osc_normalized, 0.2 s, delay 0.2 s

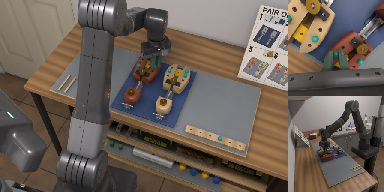R 596 -73 72, 0 0 -100, -63 78 0, 14. Base. Camera -282 -285 993, 60 18 -78, 28 -96 0

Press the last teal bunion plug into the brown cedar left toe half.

[0.000, 0.000, 0.000, 0.000, 0.000, 0.000, 0.48, 0.000, 0.000, 0.000]
